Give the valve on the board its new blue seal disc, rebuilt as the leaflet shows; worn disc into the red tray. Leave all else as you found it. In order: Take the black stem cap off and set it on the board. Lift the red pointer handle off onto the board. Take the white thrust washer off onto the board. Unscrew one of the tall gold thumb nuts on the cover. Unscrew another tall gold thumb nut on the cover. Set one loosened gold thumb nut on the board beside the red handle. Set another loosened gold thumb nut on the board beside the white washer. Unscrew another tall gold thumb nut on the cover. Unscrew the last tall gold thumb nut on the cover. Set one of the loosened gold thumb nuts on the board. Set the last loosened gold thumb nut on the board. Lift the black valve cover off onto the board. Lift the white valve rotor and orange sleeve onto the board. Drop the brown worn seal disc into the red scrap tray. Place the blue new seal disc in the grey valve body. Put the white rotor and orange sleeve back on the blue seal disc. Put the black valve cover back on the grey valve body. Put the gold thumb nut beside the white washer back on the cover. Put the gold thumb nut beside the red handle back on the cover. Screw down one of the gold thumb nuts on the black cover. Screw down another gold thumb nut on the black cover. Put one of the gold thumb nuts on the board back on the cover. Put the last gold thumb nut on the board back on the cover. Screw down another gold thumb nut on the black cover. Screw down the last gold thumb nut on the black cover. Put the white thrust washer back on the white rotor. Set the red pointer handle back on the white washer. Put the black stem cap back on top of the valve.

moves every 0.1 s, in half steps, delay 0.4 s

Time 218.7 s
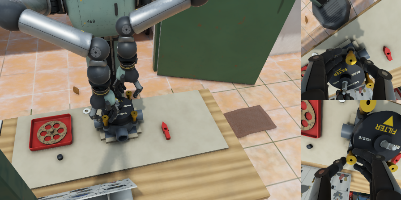C547 R464691408500600500595500532021t500481644i523513645m500520646r477513645e398595433 L485690445501600500598499482044t500532645i523470647m500470647r477470647e546590474

R502496504499618502500i500501501e503510497 L499498502498380499500
R502498501497616500500e504504498 L502498501498382499500
R502498501498598499500 L502500501500402500500
R502496501500576500500e503508497 L500498503500424500500e501504498
R502498501500542500500 L499498502500458500500
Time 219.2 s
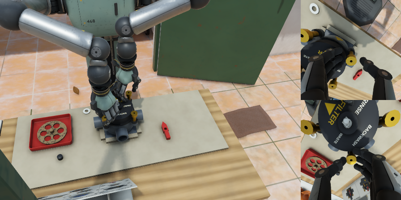C547 R464691408499600500570501429022t500480645i523514645m500520646r477514645e398596433 L485691445501600500558499581044t500532645i523470647m500470647r477470647e547593473

R500498503500516500500 L499498502
hold
hold
hold
Rt500505499
